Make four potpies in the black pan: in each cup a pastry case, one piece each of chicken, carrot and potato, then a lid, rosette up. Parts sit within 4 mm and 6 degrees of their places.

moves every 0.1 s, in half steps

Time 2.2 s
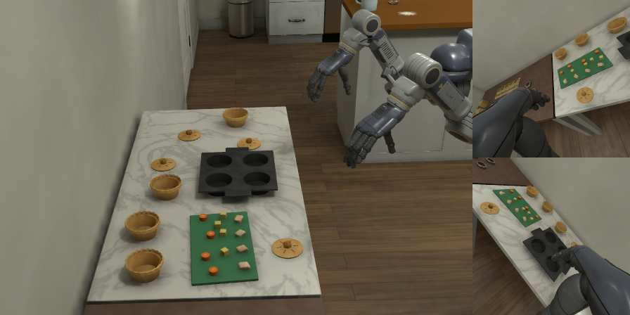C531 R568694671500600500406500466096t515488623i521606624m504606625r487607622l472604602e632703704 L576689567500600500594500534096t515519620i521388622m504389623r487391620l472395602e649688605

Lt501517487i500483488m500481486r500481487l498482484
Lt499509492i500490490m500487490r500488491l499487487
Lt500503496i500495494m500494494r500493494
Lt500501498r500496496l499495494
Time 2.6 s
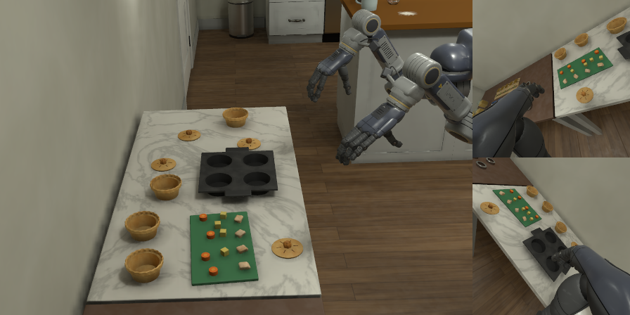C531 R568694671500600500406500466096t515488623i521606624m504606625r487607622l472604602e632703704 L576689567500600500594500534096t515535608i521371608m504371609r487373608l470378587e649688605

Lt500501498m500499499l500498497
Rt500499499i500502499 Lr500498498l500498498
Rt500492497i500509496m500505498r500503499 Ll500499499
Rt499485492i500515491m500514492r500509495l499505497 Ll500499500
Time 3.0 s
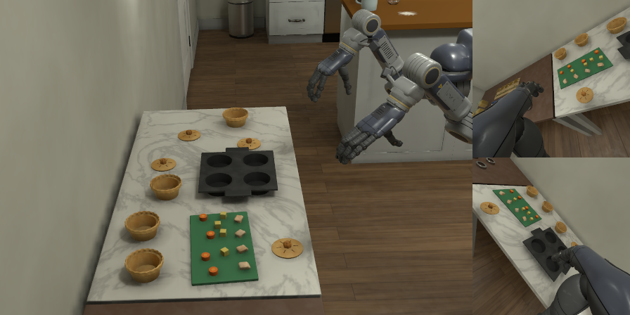C531 R568694671500600500406500466096t515486622i521606624m504607625r487607621l472604602e632703704 L576689567500600500594500534096t515536606i521370607m504370608r487369604l469375583e649688605

Rt501480487i500522485m500516489r500515490l499511492
Rt501483487m500515488r500517488l498518484
Rt499491491i500509491r500511491l499513487
Rt499495495i500504495m500508493r500508494
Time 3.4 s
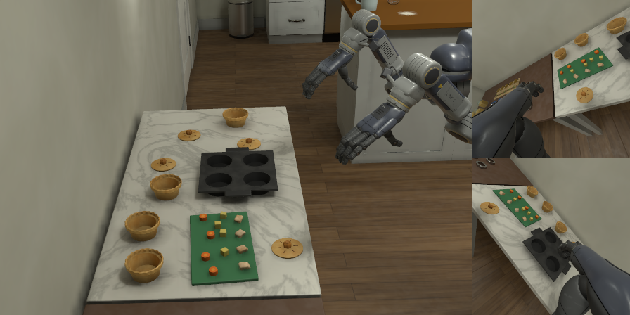C531 R568694671500600500406500466096t515465609i521627609m504625612r487625609l470621589e632703704 L576689567500600500594500534096t515536606i521370607m504370608r487369604l469375584e649688605

Rt500498497m500505496r500506495l499505494
Ri500502499l500502497
Rt500499499l500502498 B502498499
Rl500501499 B506492495
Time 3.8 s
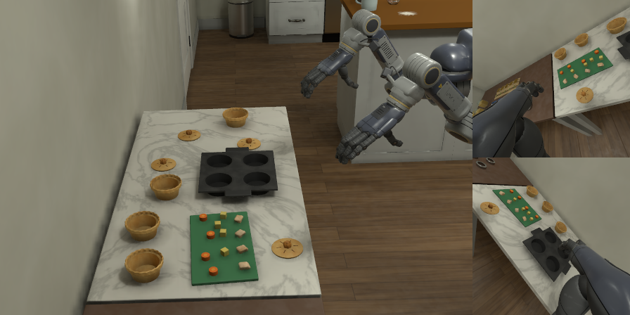C531 R568694671500600500406500466096t515464606i521630607m504630608r487631605l470624584e632703705 L576689567500600500594500534096t515536606i521370607m504370608r487369604l469375584e649688605

R500500500l500501500 B511483489
B517475484
B522468480
B527461476
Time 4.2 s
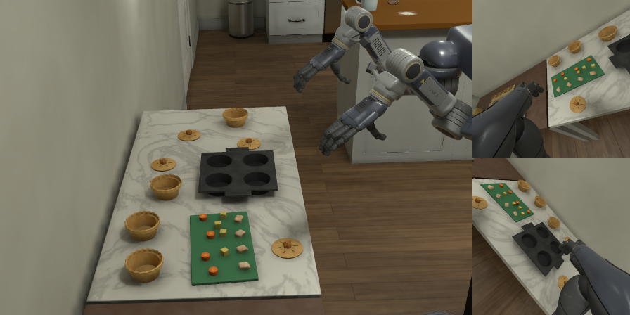C531 R562694683500600500404500471096t515464606i521630607m504630608r487631605l469625584e627703714 L565689579500600500596500529096t515536606i521370607m504370608r487369604l469375584e640688614

B530455472
B533451469
B534448467
B536445465
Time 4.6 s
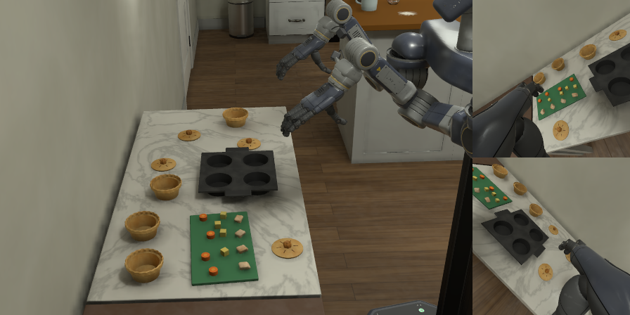C531 R549694710500600500402500480096t515464606i521630607m504630608r487631605l469625584e618703734 L543689606500600500598500520096t515536606i521370607m504370608r487369604l469375584e621688633

L504498498 B536444465
B536445465
B535447467
B534450468
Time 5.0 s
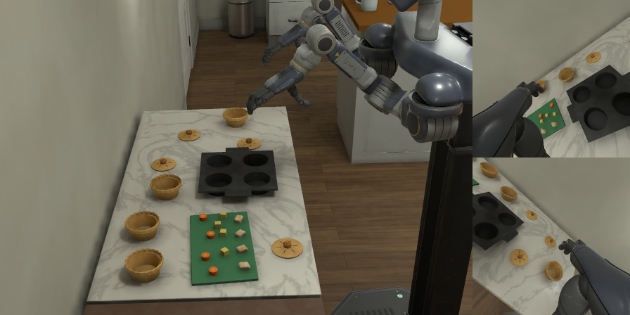C531 R540694742500600500400500490096t515464606i521630607m504630608r487631605l469625584e611703758 L522689639500600500600500510096t515536606i521370607m504370608r487369604l469375584e603688657

B531454471
B527460474
B523466478
B518473483
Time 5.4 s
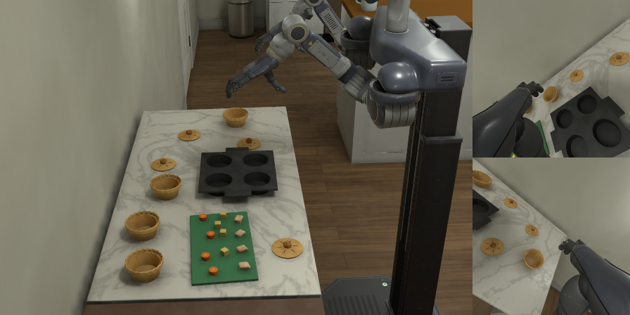C531 R535694766500600500400500499096t515464606i521630607m504630608r487631605l469625584e607703777 L509689665500600499600500501096t515536606i521370607m504370608r487369604l469375584e591688677

B513481488
B508489493
hold
hold
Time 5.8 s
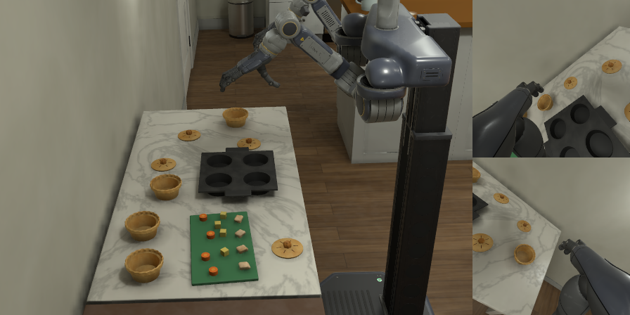C531 R533694774500600500400500501096t515464606i521630607m504630608r487631605l469625584e606703782 L505689674500600499600500499096t515536606i521370607m504370608r487369604l469375584e587688683

hold
hold
hold
hold
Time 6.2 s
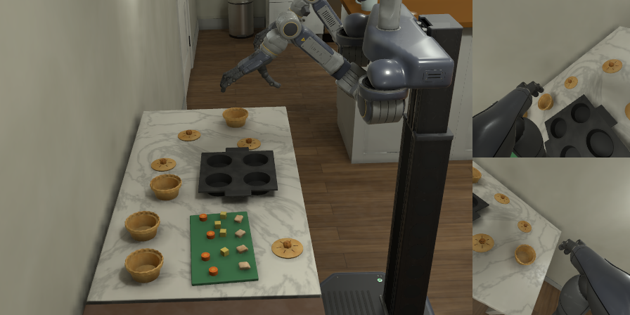C531 R534694773500600500400500501096t515464606i521630607m504630608r487631605l469625584e606703782 L505689673500600500600500499096t515536606i521370607m504370608r487369604l469375584e587688683

hold
hold
hold
L500498498
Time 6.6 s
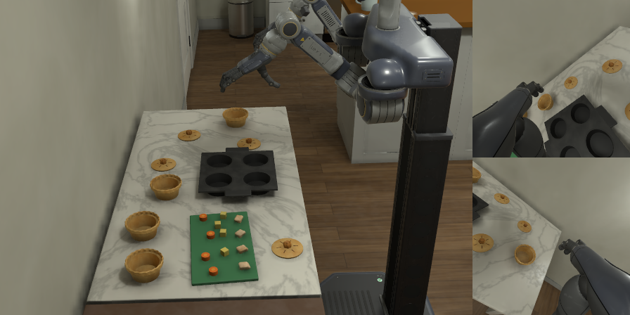C531 R534694773500600500400500501096t515464606i521630607m504630608r487631605l469625584e606703782 L505689673500600500600500499096t515536606i521370607m504370608r487369604l469375584e587688683

L494492500500500504500
L484482502502502508500e484504498
L474470504502502514500e474508496
L464462505502502518500e464508495
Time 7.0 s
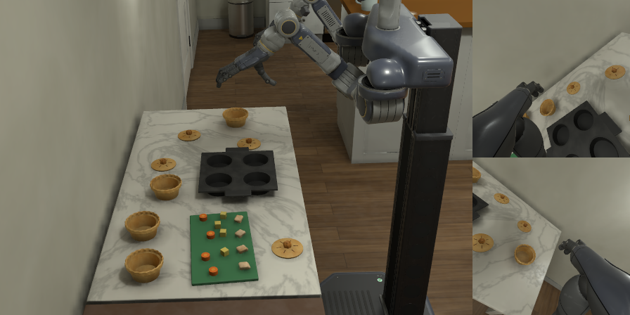C531 R534694773500600500400500501096t515464606i521630607m504630608r487631605l469625584e606703782 L501685674494600500600506498096t515536606i521370607m504370608r487369604l469375584e584689682

L454454507502504522500e452510491
R502498498 L448446509500506524500e442512487
L444440511498508528500e434514481
L442436513498508530500e430516475
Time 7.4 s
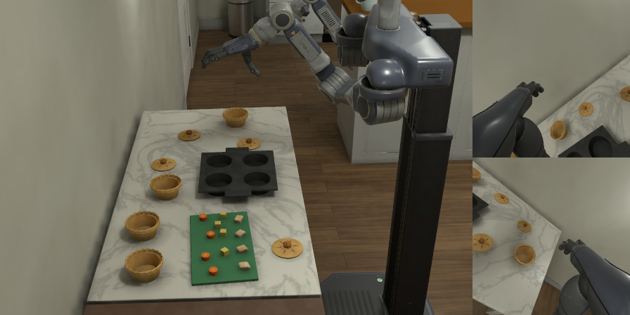C531 R534694773500600500400500501096t515464606i521630607m504630608r487631605l469625584e606703782 L489674677476597501597524494096t515536606i521370607m504370608r487369604l469375584e571691679

L440438513496510530500e426514469
L438446515492512528500e419518459
L436458517488512526500e415520449
L434472515484512522500e417520441
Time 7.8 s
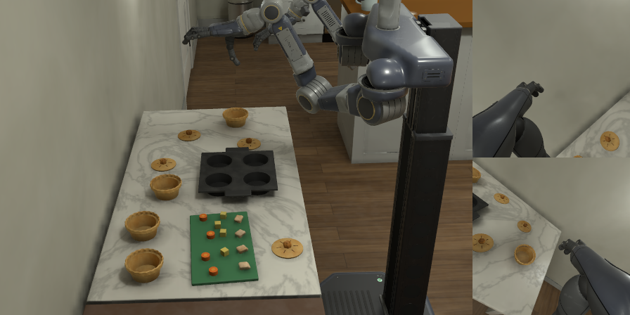C531 R534694773500600500400500501096t515464606i521630607m504630608r487631605l469625584e606703782 L474661680456590497589543484096t515536606i521370607m504370608r487369604l469375584e553695671

L432490513482514518500e419520433
L432512509480516512500e421518423
L430534503480516506500e427520413
L430554497482516500500e433514407
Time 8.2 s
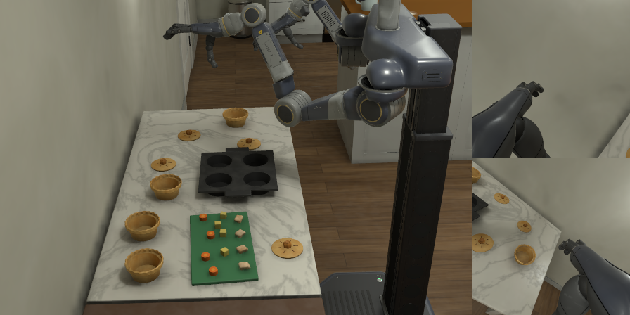C531 R534694773500600500400500501096t515464606i521630607m504630608r487631605l469625584e606703782 L457663683447584489582547467096t515536606i521370607m504370608r487369604l469375584e536698654

L432572489484516492500e441510403
L438582479488516486500e449506401
L448588469492516482500e459504403
L455590461498514480500e469502404
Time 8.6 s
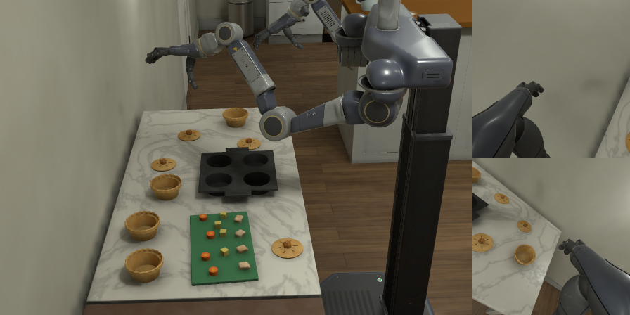C531 R533694773500600500400500501096t515464606i521630607m504630608r487631605l469625584e606703782 L443682679454588485581534453096t515536606i521370607m504370608r487369604l469375584e524700632

L463592455502510478500e477500410
L473592446504506476500e483498414
L479588440506504474500e487494420
L483582436508500474500e493492426
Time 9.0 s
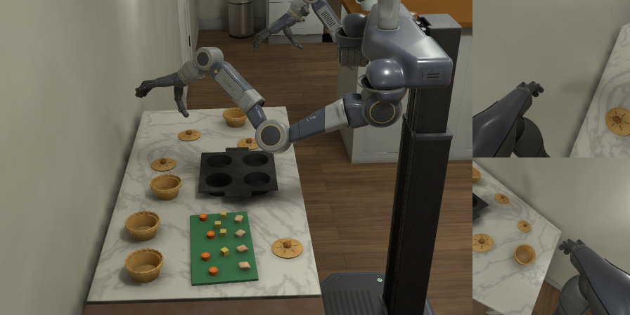C531 R534694773500600500400500501096t515464606i521630607m504630608r487631605l469625584e606703782 L437703668471595488584519449096t515536606i521370607m504370608r487369604l469375584e521700613

L489576434510498476500e499496432
L495570432510496478500e503498436
L497562434510492480500e503496444
L499552440510492482500e505496454
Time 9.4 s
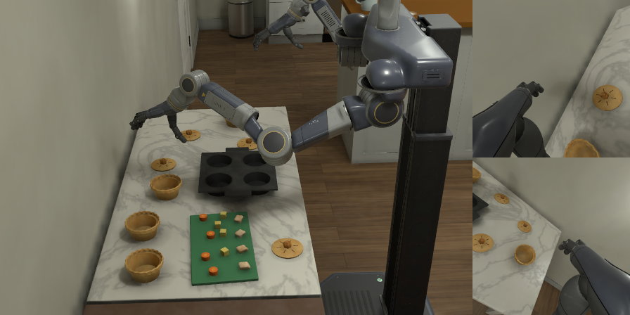C531 R534694773500600500400500501096t515464606i521630607m504630608r487631605l469625584e606703782 L435719653488599494588508453096t515536606i521370607m504370608r487369604l469375584e521699599

L501544448508492484500e505494462
L503536456508494488500e504494468
L503526464506494490500e506496476
L504518474504496494500e504500486
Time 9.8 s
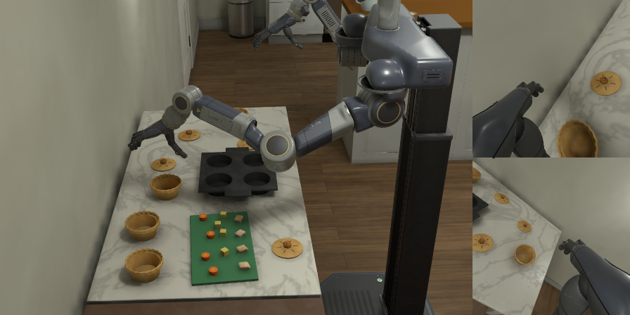C531 R534694773500600500400500501096t515464606i521630607m504630608r487631605l469625584e606703782 L436728644499600499591501458096t515536606i521370607m504370608r487369604l469375584e522698591

L504508486502498496500e502500494
L502502494e502498498
hold
L502498498
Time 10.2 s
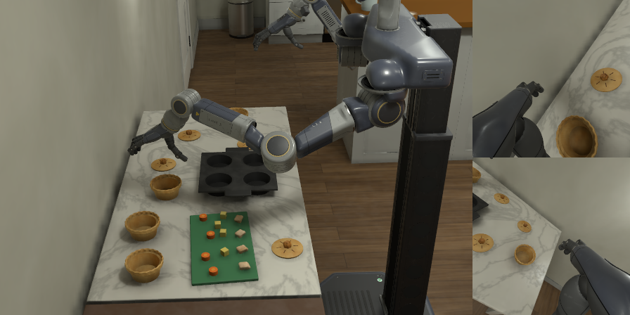C531 R534694773500600500400500501096t515464606i521630607m504630608r487631605l469625584e606703782 L436729642500600500591499459096t515536606i521370607m504370608r487369604l469375584e522698590

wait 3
L504498498
hold
L504498496
hold
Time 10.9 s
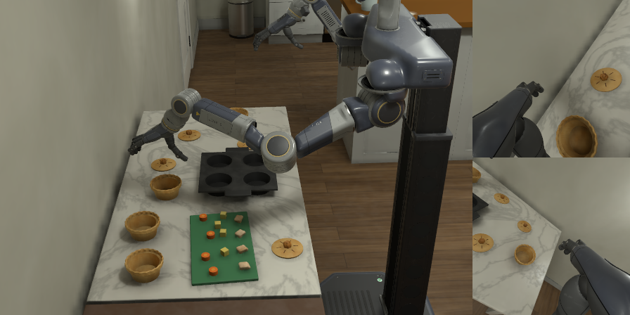C531 R534694773500600500400500501096t515464606i521630607m504630608r487631605l469625584e606703782 L436729642500600500591500459096t515536606i521370607m504370608r487369604l469375584e522698590

hold
R500500498 Lt500499501i500501501m500501501r500501501
R488504494 Lt500493507i500509508m500509508r500509508l502507508
R474508490500502500500 L502496498t500488510i500512510m500512510r500512510l502509510
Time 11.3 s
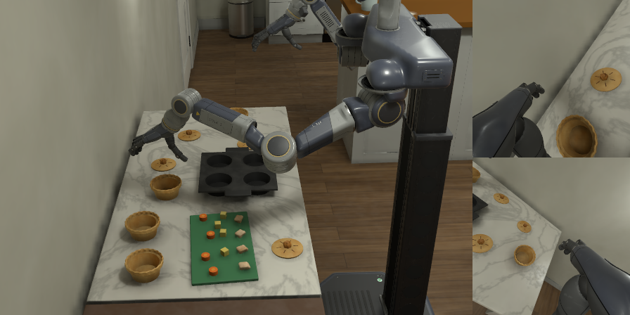C531 R531695773500600500400500501096t515464606i521630607m504630608r487631605l469625584e605703782 L436729642500600500591499459096t515533610i521375611m504374613r487374609l470379588e523698590

R454518485 Li500512509m500512509r500512509l502508509
R436528481500504500500 Lt500492506i500506504m500506504r500506504l501508507
R426536479500506500500 Lt500495503i500505503m500505503r500505503l500505504
R422542477502506502500e456510499 Lt500496502i500504503m500504503r500504503l500503503
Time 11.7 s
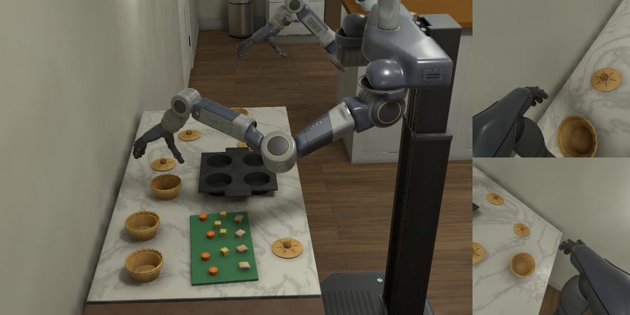C531 R516702769501600499400501505096t515464606i521630607m504630608r487631605l469625584e596705783 L436728642500600500591499459096t515522618i521385618m504384620r487384616l472390599e522698590

R424550477502506502500 Lt500499501i500499500m500501500
R428556479500506502500 L504500498t500500499i500504502m500503501
R434562479500506502500 L504512498t500504498i500501501m500501501
R440570481502508502500 L502526498500502502500t500498501i500501501m500499500
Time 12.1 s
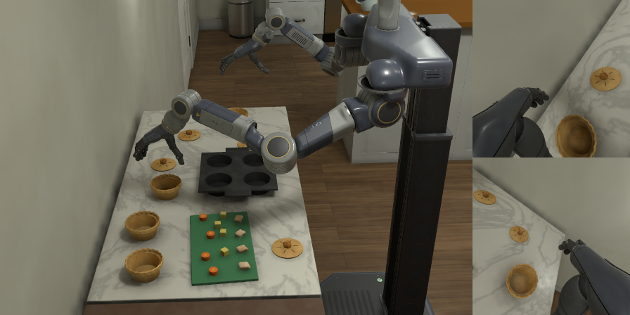C531 R500715765501600500400501510096t515464606i521630607m504630608r487631605l469625584e587709780 L436731642500600500591500459096t515522617i521387620m504387621r487386618l472389598e523698590

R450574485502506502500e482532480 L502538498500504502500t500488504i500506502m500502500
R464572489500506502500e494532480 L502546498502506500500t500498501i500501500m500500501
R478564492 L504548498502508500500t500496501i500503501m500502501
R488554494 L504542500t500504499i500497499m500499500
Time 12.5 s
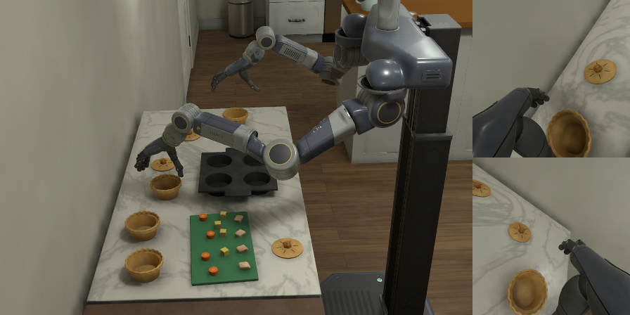C531 R493731763500600500401500513096t515464606i521630607m504630608r487631605l469625584e585716776 L436741642500600500589500454096t515516620i521390621m504387622r487386618l472389598e525703590

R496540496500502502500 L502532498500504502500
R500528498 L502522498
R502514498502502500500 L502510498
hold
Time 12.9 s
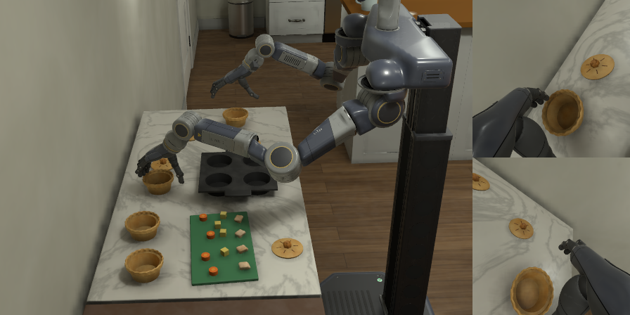C531 R492736763500600500401500514096t515464606i521630607m504630608r487631605l469625584e586721773 L436745642499600500588501453096t515519620i521388620m504386621r487386618l472389598e526706590

R502498498500500500500
hold
Rt500504504i500495504m500496504r500495504l501497503 L502496500
Rt500511509i500487510m500488510r500487510l502491510 L498492506500496500500
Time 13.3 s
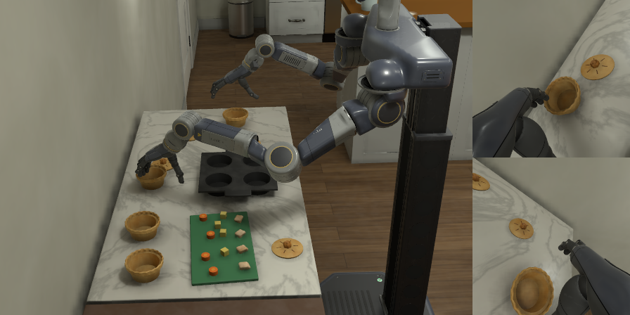C531 R492736763500600500401500514096t515465608i521627609m504628610r487628607l470623586e586720773 L436745642499600500589501454096t515519620i521388620m504386621r487386618l472389598e526706590

Rt500512509i500487510m500488510 L490486514500490500500
Rt500510507i500488509m500487509r500488509l501492508 L480488526500480500500
Rt500506504i500495503m500494503r500496503l501496504 L472494534500474500500
Rt500504503i500496503m500496503r500496503l501496504 L473498536500474500500
